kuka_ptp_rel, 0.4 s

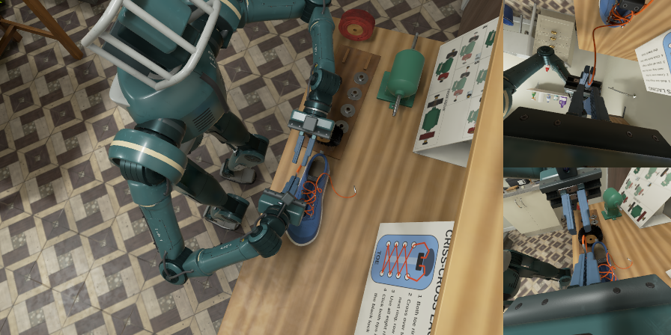R joints 19 38 -9 121 -82 81 -45, 386 -119 228, 7 88 -46, 100 -6 4, 2. L joints 66 37 -70 115 -76 38 147, 387 -69 266, -3 -93 -35, 100 -4 3, 14. Torso joints 408. Base. Camera 471 -415 1252, -19 28 -94, 94 32 -10

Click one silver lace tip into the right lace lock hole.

R: PTP_REL {A1 0.03, A2 0.00, A3 -0.05, A4 0.09, A5 -0.06, A6 -0.02, A7 0.09}
R: GRIP(0.0)
L: PTP_REL {A1 -0.16, A2 -3.77, A3 -2.03, A4 -2.27, A5 -2.60, A6 -1.43, A7 0.76}
